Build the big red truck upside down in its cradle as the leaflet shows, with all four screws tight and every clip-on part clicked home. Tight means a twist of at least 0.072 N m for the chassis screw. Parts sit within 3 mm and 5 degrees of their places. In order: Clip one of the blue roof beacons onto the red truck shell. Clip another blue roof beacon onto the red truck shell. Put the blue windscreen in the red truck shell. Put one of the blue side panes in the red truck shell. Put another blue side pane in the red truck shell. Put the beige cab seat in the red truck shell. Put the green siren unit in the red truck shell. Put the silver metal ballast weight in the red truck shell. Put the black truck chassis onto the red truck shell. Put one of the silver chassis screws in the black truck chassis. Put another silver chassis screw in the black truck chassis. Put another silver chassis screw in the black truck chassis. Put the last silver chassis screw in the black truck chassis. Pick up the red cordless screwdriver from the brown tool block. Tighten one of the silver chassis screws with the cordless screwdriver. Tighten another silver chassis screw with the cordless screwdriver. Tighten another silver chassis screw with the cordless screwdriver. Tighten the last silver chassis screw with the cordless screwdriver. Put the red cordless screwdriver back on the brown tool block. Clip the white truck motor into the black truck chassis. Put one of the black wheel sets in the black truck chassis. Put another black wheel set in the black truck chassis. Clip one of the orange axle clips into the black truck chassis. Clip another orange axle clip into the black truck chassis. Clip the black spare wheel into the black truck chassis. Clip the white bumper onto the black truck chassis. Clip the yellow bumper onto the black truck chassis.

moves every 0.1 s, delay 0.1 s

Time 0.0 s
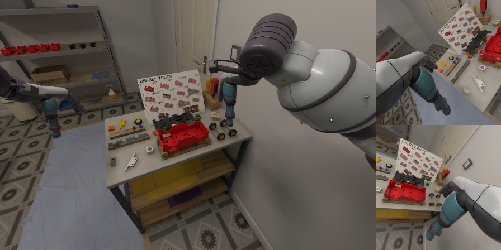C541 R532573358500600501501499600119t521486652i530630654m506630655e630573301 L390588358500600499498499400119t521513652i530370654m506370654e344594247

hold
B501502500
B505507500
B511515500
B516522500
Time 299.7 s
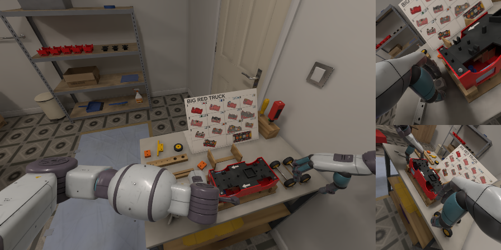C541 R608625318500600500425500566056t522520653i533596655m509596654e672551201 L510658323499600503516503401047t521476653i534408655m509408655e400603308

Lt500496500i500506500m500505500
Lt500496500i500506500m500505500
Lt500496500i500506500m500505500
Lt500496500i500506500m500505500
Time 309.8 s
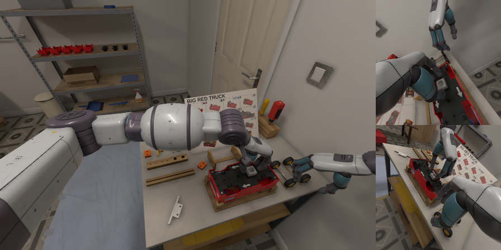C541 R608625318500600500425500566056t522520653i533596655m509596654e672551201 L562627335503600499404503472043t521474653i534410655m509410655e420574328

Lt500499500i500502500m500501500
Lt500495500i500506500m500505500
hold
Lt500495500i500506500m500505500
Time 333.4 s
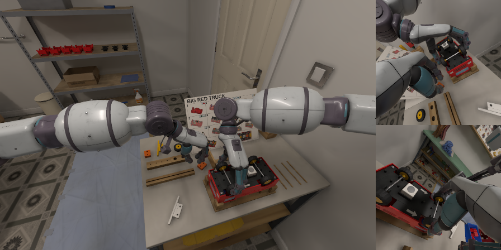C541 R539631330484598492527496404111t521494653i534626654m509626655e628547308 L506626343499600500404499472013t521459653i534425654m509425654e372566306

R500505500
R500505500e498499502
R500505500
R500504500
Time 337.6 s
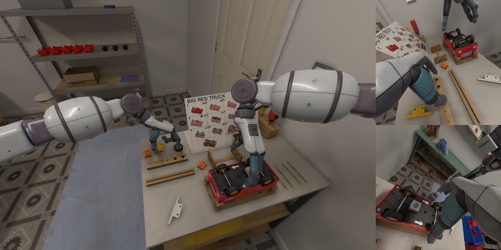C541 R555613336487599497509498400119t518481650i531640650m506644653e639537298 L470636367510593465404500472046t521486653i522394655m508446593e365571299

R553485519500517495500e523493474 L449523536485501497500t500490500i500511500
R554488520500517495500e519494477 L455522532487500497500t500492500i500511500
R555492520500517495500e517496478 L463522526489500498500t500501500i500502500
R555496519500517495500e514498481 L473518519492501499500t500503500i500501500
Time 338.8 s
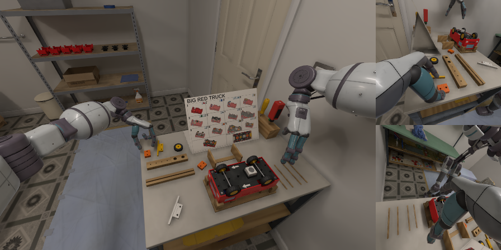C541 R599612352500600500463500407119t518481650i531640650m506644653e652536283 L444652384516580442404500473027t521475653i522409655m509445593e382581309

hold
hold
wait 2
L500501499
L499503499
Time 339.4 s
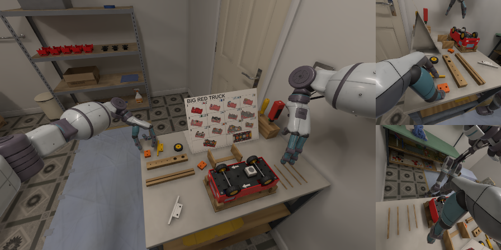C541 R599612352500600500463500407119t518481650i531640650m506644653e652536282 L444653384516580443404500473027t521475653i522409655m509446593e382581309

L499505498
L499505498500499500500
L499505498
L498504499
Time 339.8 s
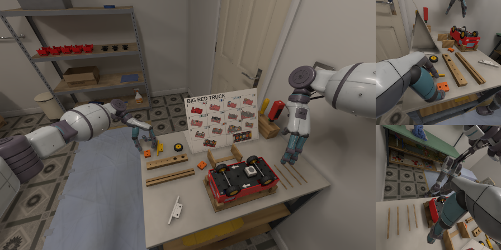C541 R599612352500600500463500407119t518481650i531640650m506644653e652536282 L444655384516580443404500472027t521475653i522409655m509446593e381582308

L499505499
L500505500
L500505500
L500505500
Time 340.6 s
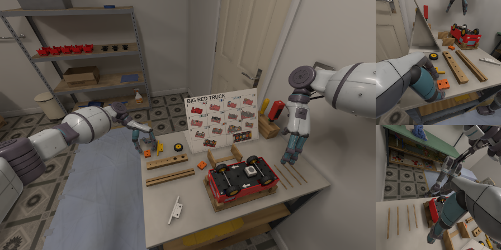C541 R599612352500600500463500407119t518481650i531640650m506644653e652536282 L444659383516580443404500472027t521475653i522409655m509446593e383584308

L500504500
L500504500
L500504500
L499504500
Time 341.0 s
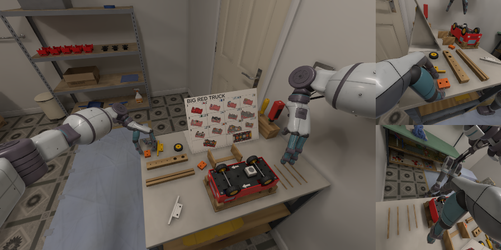C541 R599612352500600500463500407119t518481650i531640650m506644653e652536283 L444660384516580443404500472026t522475653i522409655m509446593e384585308

L500500500
hold
hold
hold
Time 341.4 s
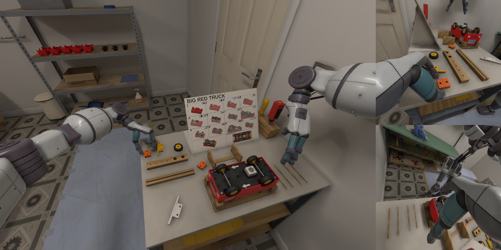C541 R599612352500600500463500407119t518481650i531640650m506644653e652536282 L444660383516580443404500472026t522474653i522409655m509446593e384585308

hold
Lt499501500
L499499500
L499498500t499501500
L500497500t499500500
hold
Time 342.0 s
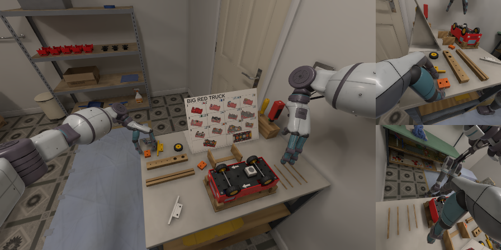C541 R599612352500600500463500407119t518481650i531640650m506644653e652536282 L444659383516580443404500472027t521475653i522409655m509446593e383584308

hold
Lt501500500
hold
Lt500497500i500504500
Lt500495500i501506500
Lt500495500
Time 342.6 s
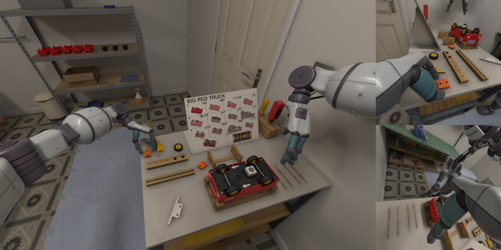C541 R599612352500600500463500407119t518481650i531640650m506644653e652536282 L444659383516580443404500472023t521473653i522412655m509446593e383584308

Lt500496500i501506500
Lt500496500i500505500
Lt500496500i500505500
Lt500496500i500505500
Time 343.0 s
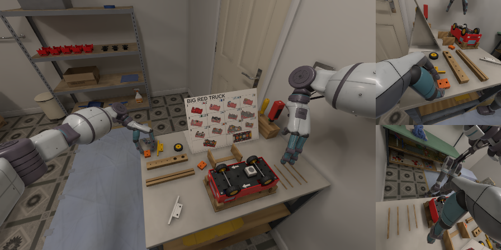C541 R599612352500600500463500407119t518481650i531640650m506644653e652536282 L444659383516580443404500472015t522468653i523418655m509446593e383584308

Lt500499499i500502499
Lt500495498i501506498m500500498
Lt500491498i501509498m500501496
Lt501489498i502510498
Li501509498m500500496
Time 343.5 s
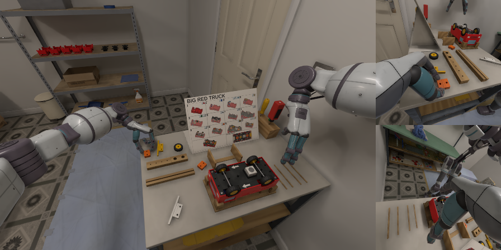C541 R599612352500600500463500407119t518481650i531640650m506644653e652536282 L444659383516580443404500472014t521467653i523420655m509446590e383584308

Lt501489498i501510497m500500496
Lm500500496
Lm500500496
L500496500
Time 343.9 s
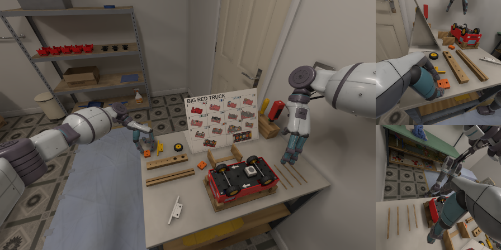C541 R599612352500600500463500407119t518481650i531640650m506644653e652536283 L444659383516580443404500472013t521467653i523420654m509446586e383584308

L500487500m500500496
L504478498500498500500
L514471494500495500500m500500496
L528470489500490500500e474489485
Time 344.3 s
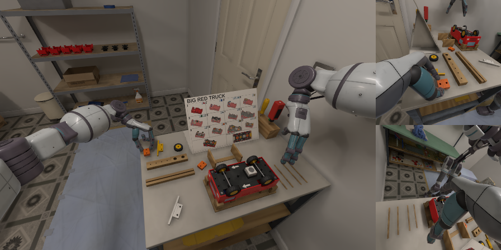C541 R599612352500600500463500407119t518481650i531640650m506644653e652536282 L445653383517580443404499470013t521467653i523420654m509446581e378582306

L542470483500485499500e470489480
L552474479500480499500t502489498m500498499e470491477
L557475477500478499500e473491479
L560478476500478499500e478490483
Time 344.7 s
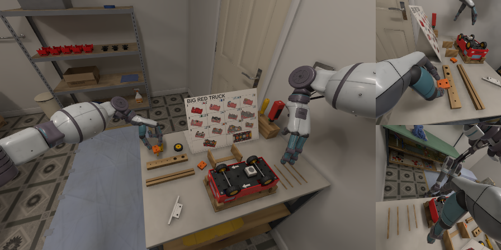C541 R599612352500600500463500407119t518481650i531640650m506644653e652536283 L464642376529581448414498450014t521467653i523420654m509445579e367577298

L561480475501477499500e484488489
L558481477501478499500e489485495
L552484479501481499500e495484501
L546487481501483499500e500484506
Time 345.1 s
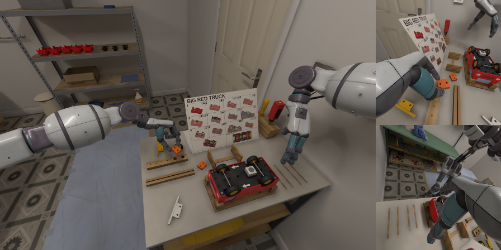C541 R599612352500600500463500407119t518481650i531640650m506644653e652536283 L488633367542581459433498426014t521467653i523420654m509444579e363571296

L543488483501484499500e504487509
L542490482500484499500e508504507
L542490482500485499500e513517507
L545489482501484500500e519525509
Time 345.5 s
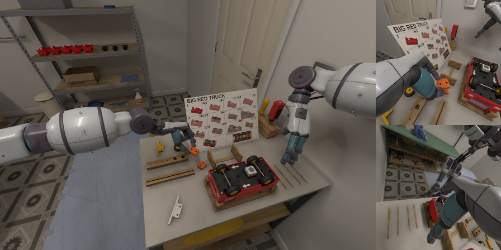C541 R599612351500600500463500407119t518481650i531640650m506644653e652536282 L507629360551581470451498413014t521467653i523420654m509444579e366571299

L549489481501482500500e528531512
L554489479501480500500e538537516
L559489478501479500500e551541521
L562490476501478500500e565543524
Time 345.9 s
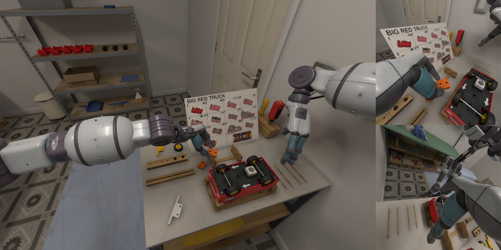C541 R599612352500600500463500407119t518481650i531640650m506644653e652536283 L528624353556581485475499403014t521467653i523420654m509444579e381585306

L563490476500477501500e577540525
L562492476500477501500e585527528
L560496476501479501500e588520525
L555500478501481501500e586518516
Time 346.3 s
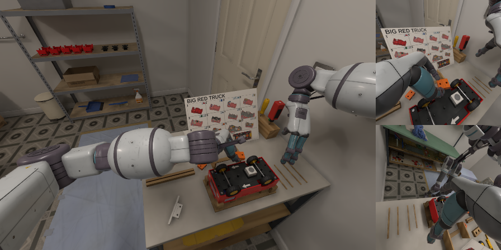C541 R599612352500600500463500407119t518481650i531640650m506644653e652536282 L553620343559581503507498400014t521467653i523420654m509444579e413597317

L544504482500484501500e571517507
L530508487500489502500
L516513493500494502500
L506514498
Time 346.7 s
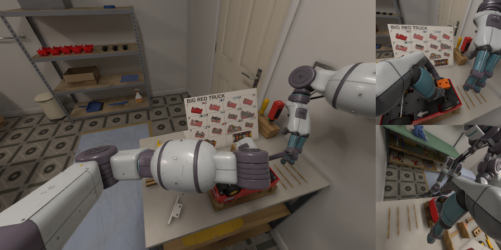C541 R598612352500600500463500407119t518481650i531640650m506644653e652536283 L569621338556582514526499403014t521467653i523420654m509444579e435603318

L501513500
L500509500t502493498i501506499
L500506500t501495499i500504500m500500501
L500504500m500501502
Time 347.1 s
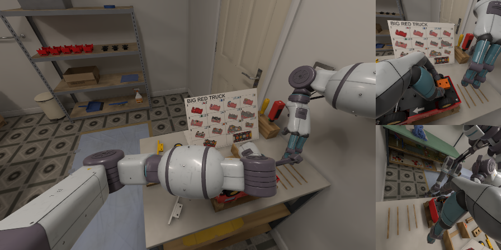C541 R599612352500600500463500407119t518481650i531640650m506644653e652536282 L570626337556582515527499404015t522467653i523419655m509444579e435605317

Lm500501503
hold
hold
L499504500501500496500e492502498
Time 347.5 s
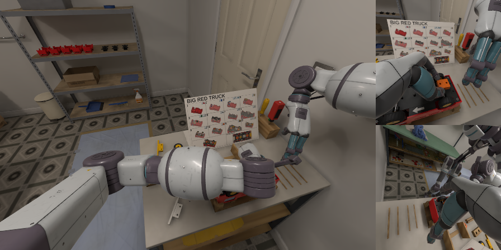C541 R599612352500600500463500407119t518481650i531640650m506644653e652536282 L570627337555582515527499404014t522467653i523419655m509445582e435606316

L498508500503501494500
L498509499502501495500i501506498m500500501
L499506500t500496499
L500505500
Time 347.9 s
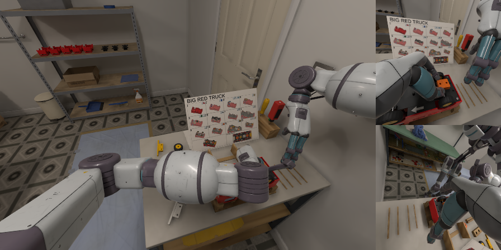C541 R599612351500600500463500407119t518481650i531640650m506644653e652536282 L570629337561578516526500403014t522467653i523419655m509445582e431608314

L500505500i500505499
Li500504499
L500501500
hold
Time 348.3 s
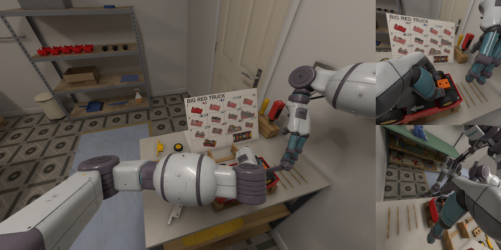C541 R599612351500600500463500407119t518481650i531640650m506644653e652536282 L570631337561578516526500403015t522468653i523419655m509445582e431608314

hold
hold
L500502500
L500503500
L500504500
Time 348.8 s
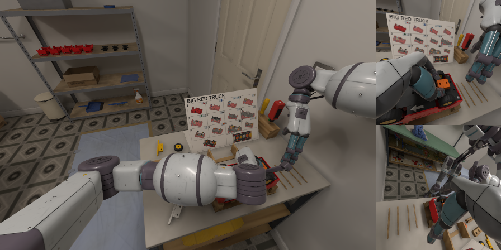C541 R599612351500600500463500407119t518481650i531640650m506644653e652536282 L570632337561578516526500403015t522468653i523419655m509445583e431609314

L500504500
L500505500
L500504500
hold
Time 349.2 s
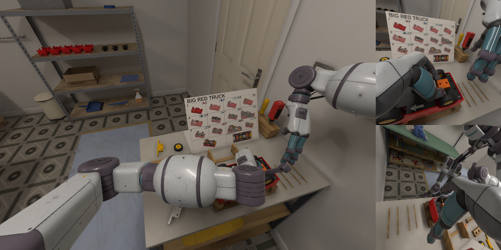C541 R599612351500600500463500407119t518481650i531640650m506644653e652536282 L570633337561578516526500403015t522468653i523419655m509445583e431610313

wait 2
Lt500497500i500502500
Lt500501500i500501500
Li500499500
hold
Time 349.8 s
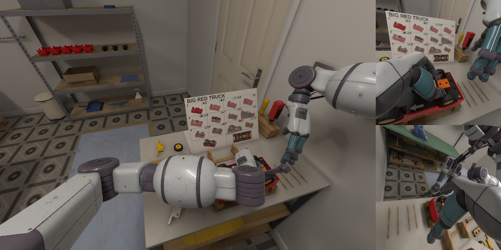C541 R599612352500600500463500407119t518481650i531640650m506644653e652536282 L570633337561578516526500403016t521469653i523419655m509445583e431610313

Lt500501500i500499500
Lt500501500i500498500
Lt500502500i499497500
Lt500502500
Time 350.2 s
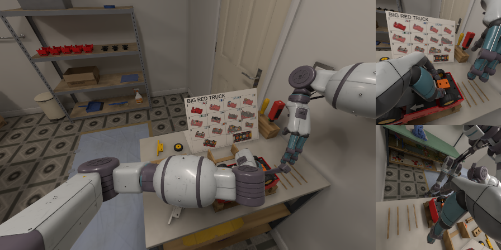C541 R599612352500600500463500407119t518481650i531640650m506644653e652536282 L570633337561578516526500403018t521470653i523417655m509445583e431610313

Li500499500
hold
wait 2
L500498500t501502500
L500492500e501494504
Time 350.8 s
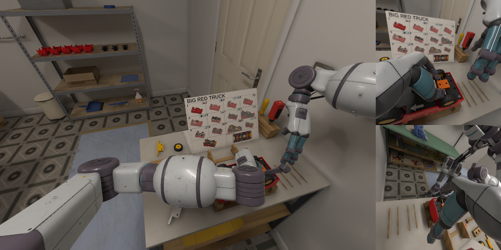C541 R599612351500600500463500407119t518481650i531640650m506644653e652536282 L570633337561578516526500403019t521470653i523416655m509445583e431610313

L502490500
L505494501t500499500i500499500m500500502
L508500501t499498500m500501506
L509500502m500500507
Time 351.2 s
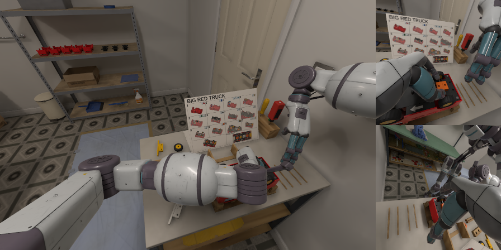C541 R599612352500600500463500407119t518481650i531640650m506644653e652536283 L571631337561578516526500403021t522472653i523415655m509445584e433608314

L507500502i500499500m500500506
L504500501
Lm500500503
hold
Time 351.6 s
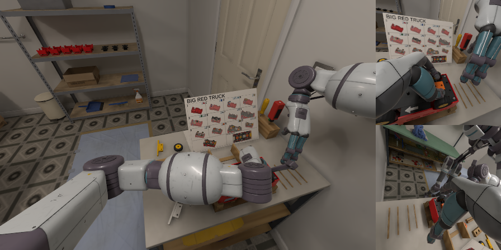C541 R599612352500600500463500407119t518481650i531640650m506644653e652536282 L574631338561578516526500403019t521470653i523414655m509446590e435609314

hold
hold
Lt500497500i500504500m500500501
Lt500495500i500505500
Li500505500
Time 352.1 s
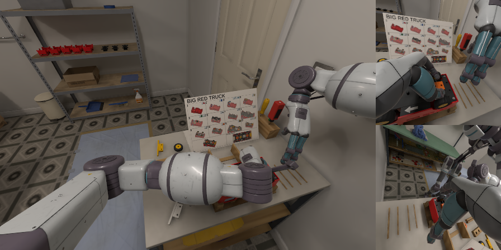C541 R599612352500600500463500407119t518481650i531640650m506644653e652536282 L574631338561578516526500403017t521469653i523416655m509446593e435609314

Lt500496500i500506500
Lt500496500i501505500
Li501506500
Lt500496500i501506500
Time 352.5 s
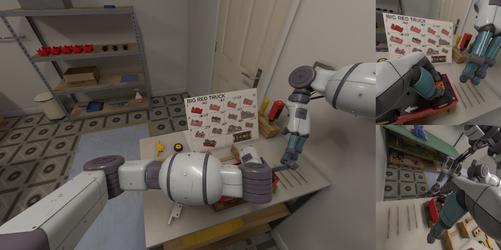C541 R599612352500600500463500407119t518481650i531640650m506644653e652536282 L574631338561578516526500403009t522463653i524423655m509446593e435609314

Lt500496500i501505500
Lt500496500i501506500
Lt500496500i501505500
Lt500496500i500505500
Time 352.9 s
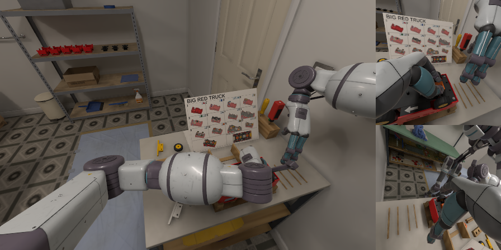C541 R599612352500600500463500407119t518481650i531640650m506644653e652536282 L574631338561578516526500403001t522459653i525429655m509446593e435609314

Lt500496500i500505500
Lt500496500i500504500
L500502500t499496500
L500505500t499495500
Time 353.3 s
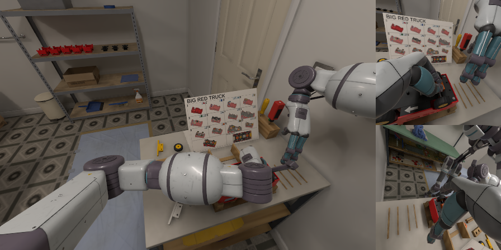C541 R599612352500600500463500407119t518481650i531640650m506644653e652536282 L574631338561578516526500403000t522454653i525434655m509446593e435609314

L500508500t500495500
L499509500t499499499i500502499
L500508501t499495498i501505498m500500498
L501508502500500501500t499492497i502509497m500500496
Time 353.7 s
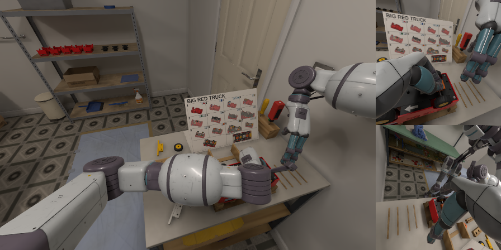C541 R599612352500600500463500407119t518481650i531640650m506644653e652536283 L573632338561577516526500403000t524452654i525434655m509446593e435610314

L501509501t499489497i502510497
Lm500500496
Lt498490497i501509497m500500496
Lm500500496
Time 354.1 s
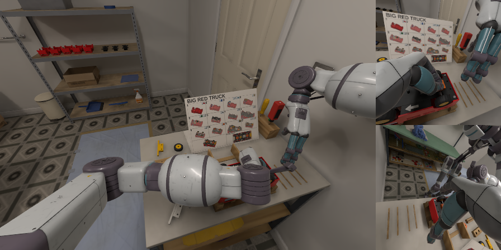C541 R599612352500600500463500407119t518481650i531640650m506644653e652536283 L573632338561577516526500403000t525452653i526436655m509446588e434610314

Lm500500496
Lm500500496
L501501501500500500500m500500496
L500502502m500500496
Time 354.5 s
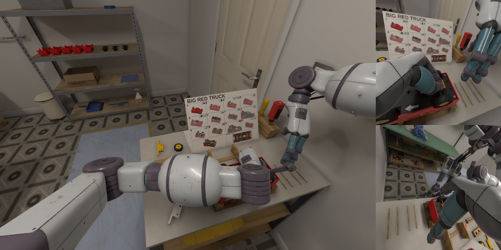C541 R599612352500600500463500407119t518481650i531640650m506644653e652536283 L573632338561577516526499403000t525452653i526436655m509446583e434610314

L500503502500500501500m500499497
Lm500499498
L499503504
L497503509m500499499
